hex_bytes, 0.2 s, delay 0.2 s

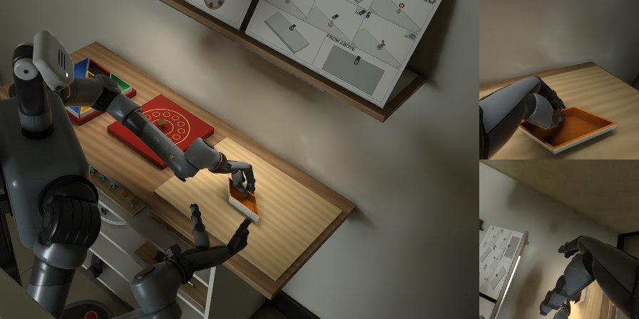R 74 993 835, 11 -13 99, 95 31 -7, 96, tips 17 -13 122, 29 106 123, 6 107 125, -18 107 121. L 186 1362 1259, 41 84 -36, -65 -1 -76, 0, tips 16 -40 123, 24 -53 125, 6 -53 124, -13 -41 61. Base. Camera 1399, 8 69 71, 99 -12 0

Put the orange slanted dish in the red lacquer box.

80080080080080080000080080080080080080080080080080080080088080671B83E8027A3FFF7F984182D8067E780D8007E68138007F97F4800800800
